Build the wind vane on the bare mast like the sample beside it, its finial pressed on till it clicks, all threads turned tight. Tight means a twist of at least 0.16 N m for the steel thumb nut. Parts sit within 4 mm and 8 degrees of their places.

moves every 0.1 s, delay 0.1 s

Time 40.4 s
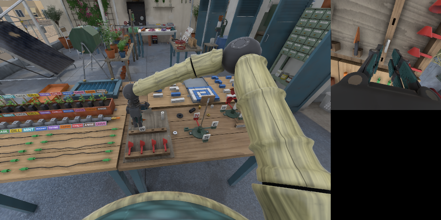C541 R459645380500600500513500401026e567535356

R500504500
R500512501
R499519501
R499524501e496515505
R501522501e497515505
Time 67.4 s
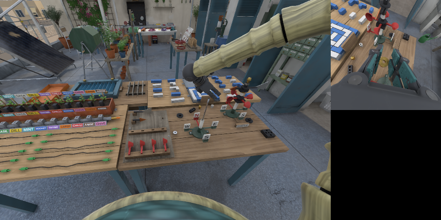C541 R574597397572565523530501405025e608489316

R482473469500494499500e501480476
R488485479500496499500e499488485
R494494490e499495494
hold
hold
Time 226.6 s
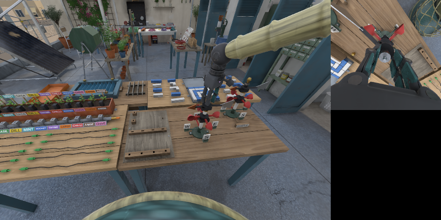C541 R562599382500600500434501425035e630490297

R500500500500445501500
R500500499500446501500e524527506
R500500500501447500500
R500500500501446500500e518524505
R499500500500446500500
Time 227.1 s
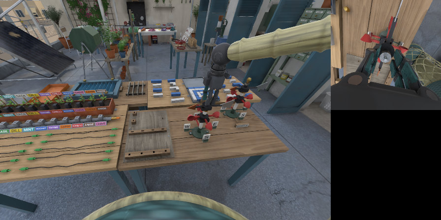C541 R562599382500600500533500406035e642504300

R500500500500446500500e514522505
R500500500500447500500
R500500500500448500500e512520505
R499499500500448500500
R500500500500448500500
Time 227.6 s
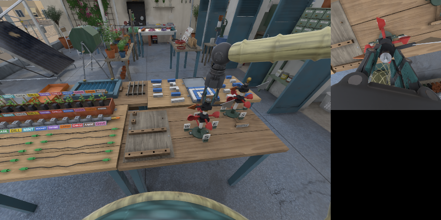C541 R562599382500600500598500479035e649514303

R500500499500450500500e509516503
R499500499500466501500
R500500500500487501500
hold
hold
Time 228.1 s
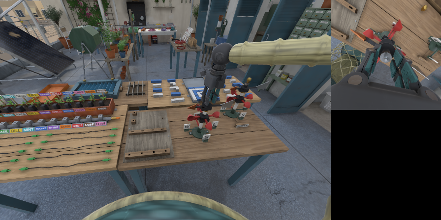C541 R562599382500600500592500539035e652519303

hold
hold
R499500500500500500480
hold
hold
hold
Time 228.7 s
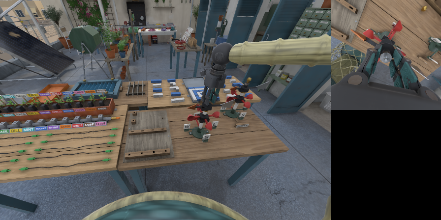C541 R562599382500600500592500538024e652519304

hold
hold
R499500499500508500500
R499500499500529500500
R499500499500545500500e493487497
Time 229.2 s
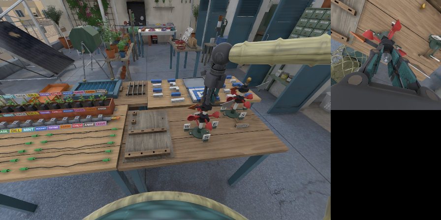C541 R562599382500600500598500519023e650517303

R499500499499551500500
R499500499499552500500e491484497
R499500499499551500500
R499500499499552500500e489482496
R499500499499552500500
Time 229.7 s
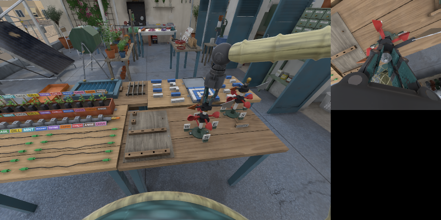C541 R562599383500600500571500429023e645508301

R498500499499554500500e485479496
R498501499499555500500
R498501499499553500500e481477495
R498501499499555500500e479477496
R498501499499556500500
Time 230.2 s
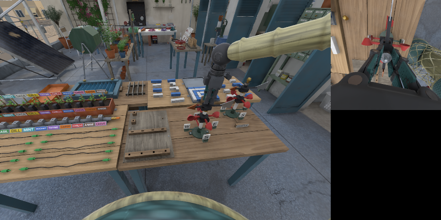C541 R562599383500600501485501401023e638498299

R498501499498556500500e472473495
R497501498498557500500
R497501498499557500500e467473495
R497501498499557500500
R497501498498557500500
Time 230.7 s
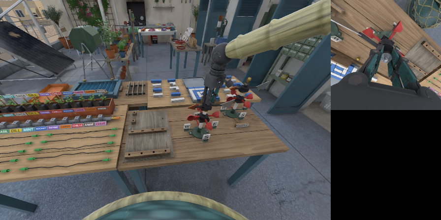C541 R562599383500600501406500467023e623483295

R496502498498556500500e457475497
R496502498498556500500e456478497
R496502498499557500500e452479497
R496502498499558500500
R496502498498557500500
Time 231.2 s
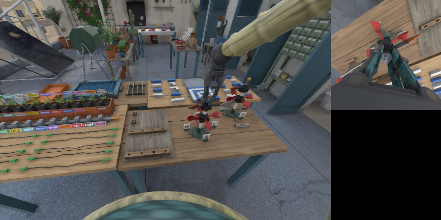C541 R562599383500600501435499576023e593467292

R496502498498556500500e446487500
R495502498498557500500e447490501
R495502498498557500500e445493502
R495503498498557500500e444497502
R495503498498556500500e444500503
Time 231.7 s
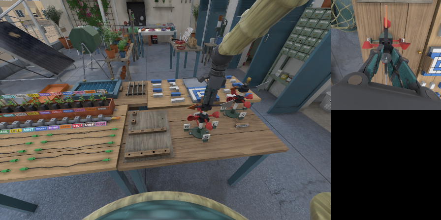C541 R563599383500600501537499593023e564462291

R495503498498557500500e444503505
R495503498498543500500e457504505
R495503498498520500500e479504504
hold
hold
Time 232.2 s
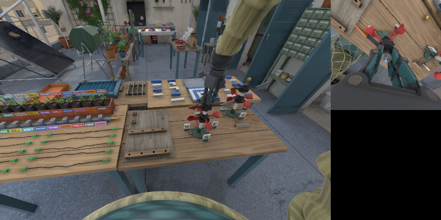C541 R563599383501600501584499554023e546462292

hold
R495503498499500501513
hold
hold
hold
R500500500500486501500
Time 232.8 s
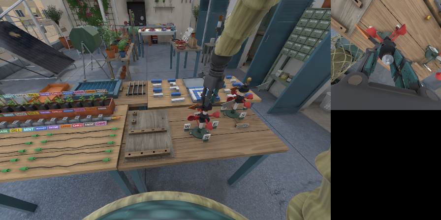C541 R562599382501600500584499554036e546463292

R500500500500463501500
R500500500500448500500e550498499
R500500500501444500500
R500499500501444501500
R499498500500444501500e556506500
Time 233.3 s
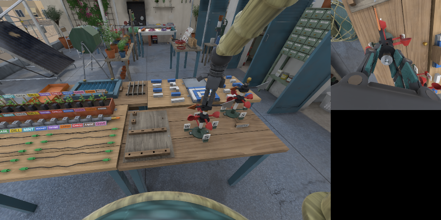C541 R562599382500600500520500598036e570462292

R500499500500444500500
R500500500501444500500e554512502
R499500500501444501500
R500500500500445501500
R501500500500445500500e549522504
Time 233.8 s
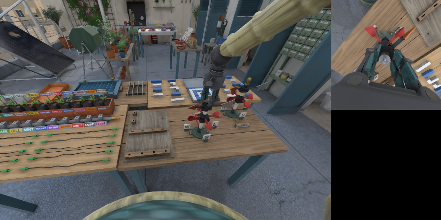C541 R562599382500600500423500564036e600470293

R500500500501444500500
R500500500501444501500
R500499500500445500500e542527506
R500500500500445500500
R500500500500444500500
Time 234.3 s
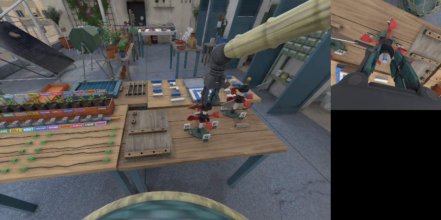C541 R562599382500600500407500462036e624484296

R500500500500444500500e533529506
R499500500501444501500
R500500500500456501500
R500500499500480500500
hold
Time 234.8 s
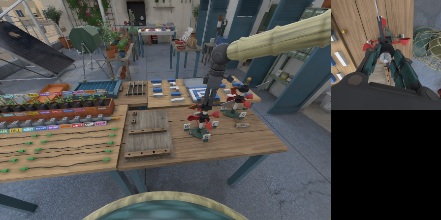C541 R562599382500600500475500403036e636495298

hold
hold
R500500501500500500480
R500500500
hold
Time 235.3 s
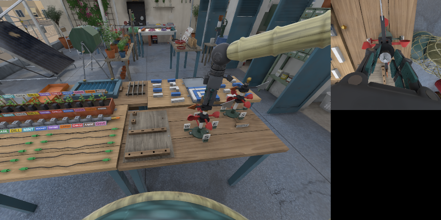C541 R562599382500600500476500403029e636495298

hold
hold
R498500499500501500493
R498500499500512500500e497497500
R498500499499531500500
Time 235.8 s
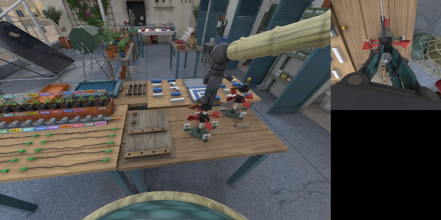C541 R562599383500600500473500404022e636495298

R498500499499544500500
R498500498499548500500e476477495
R497500498499549500500
R497500498499549500500e470476496
R497501498499549500500
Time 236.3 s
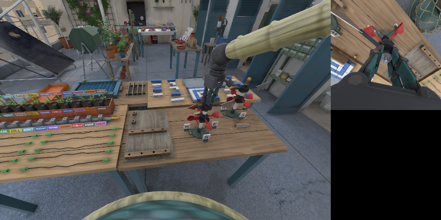C541 R562599383500600501407500464022e621482295

R497501498499549500500
R497501498499538500500e473484497
R497501498499518500500
hold
hold
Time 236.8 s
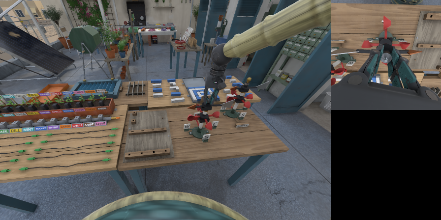C541 R562599383501600501401500516022e611475294

R496501498499521501500
R496501498499537501500
R496501498499526500500
R496501498499510500500
hold
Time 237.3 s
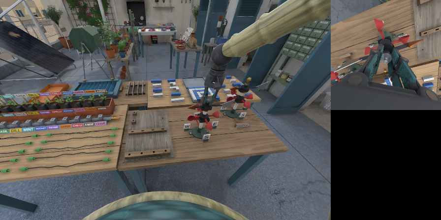C541 R563599383501600500412500548023e602471293

hold
R496501498499513501500e493497500
R496501498499522501500e485494500
R496501498500517500500e487495500
Re494498500
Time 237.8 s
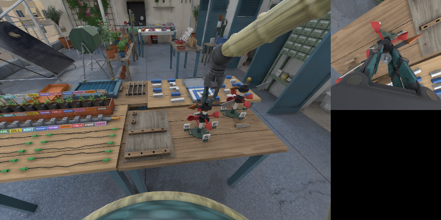C541 R562599383500600500421500562024e599469293

hold
R496500498499503501500
hold
hold
R496500498499503501518
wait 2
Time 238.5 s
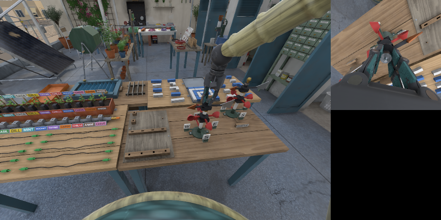C541 R562599383501600501423500563028e598469293

R498500498
R501499501
R508497510
R516495520500500500500
R523498533500498500500
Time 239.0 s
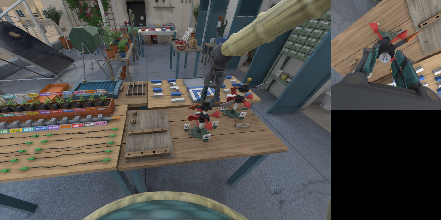C541 R564598385500600500424500565042e600470294

R526506543500494500506
R520522548500490500500e514531537
R511536547501486500500e511537544
R506543545501483500500e507540546
R503545544501482500500e504542544
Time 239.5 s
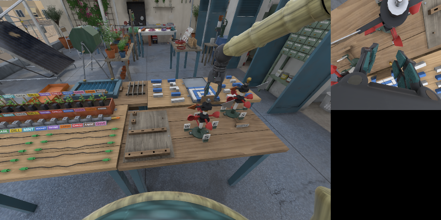C541 R574609409500600499414500550048e606488315

R501547543502481500500e503546543
R502547542502480500500e501546540
R501547541501481500500e499548538
R500547541501482500500e497551536
R500547540502483500500e494551533
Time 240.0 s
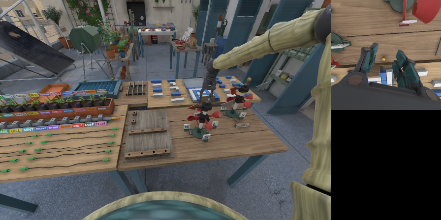C541 R575635433500600498401500516048e606515338

R500544537502485500500e492549529
R499534528502490500500e492538522
R498522519502494500500e494525514
R498510509
R498502502501499500500
